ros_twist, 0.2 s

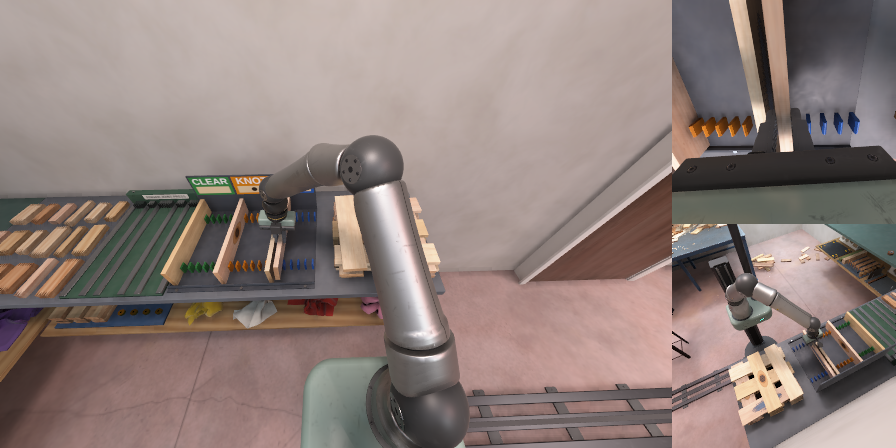R 516 329 105, -1 9 -100, 0 -100 -9, 15. Base. Camera 11 148 739, 67 -2 -74, -3 -100 0

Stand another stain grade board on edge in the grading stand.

twist: {linear: {x: 0.005, y: 0.007, z: -0.060}, angular: {x: -0.07, y: 0.03, z: 0.00}}
gripper: {position: 0.000}
cmd_vel: {linear: {x: 0.000, y: 0.000}, angular: {z: 0.00}}
